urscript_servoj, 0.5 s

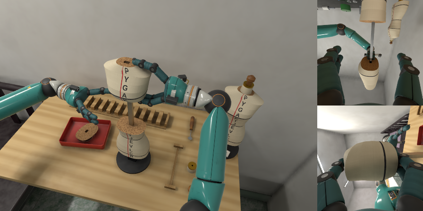R joints 77 47 -11 63 132 -80 125, 582 -142 436, 3 100 0, 1 0 -100, 105, tips 0 -66 145, 12 56 146, -12 56 146. L joints 80 44 -52 68 -20 56 8, 579 -20 301, -4 -100 0, 100 -4 1, 126, tips 0 75 145, 12 -74 146, -12 -74 146. Torso joints 467. Base. Camera 116 -339 834, 69 19 -70, 31 -95 5
servoj([1.3439, 0.8228, -0.1869, 1.0968, 2.3025, -1.4034, 2.1855]) # right
rq_move(43) # right
set_thumb([0.000, -0.066, 0.145]) # right
set_index([0.012, 0.056, 0.146]) # right
set_middle([-0.012, 0.056, 0.146]) # right
servoj([1.4006, 0.7733, -0.9038, 1.1896, -0.3477, 0.9769, 0.1378]) # left
rq_move(0) # left
set_thumb([0.000, 0.075, 0.145]) # left
set_index([0.012, -0.074, 0.146]) # left
set_middle([-0.012, -0.074, 0.146]) # left
set_torso([0.467])
set_base([0.000, 0.000, 0.0000])

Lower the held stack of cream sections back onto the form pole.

servoj([1.3159, 0.8187, -0.1824, 1.1133, 2.3014, -1.3988, 2.1727]) # right
rq_move(73) # right
set_thumb([0.000, -0.051, 0.147]) # right
set_index([0.012, 0.042, 0.147]) # right
set_middle([-0.012, 0.041, 0.147]) # right
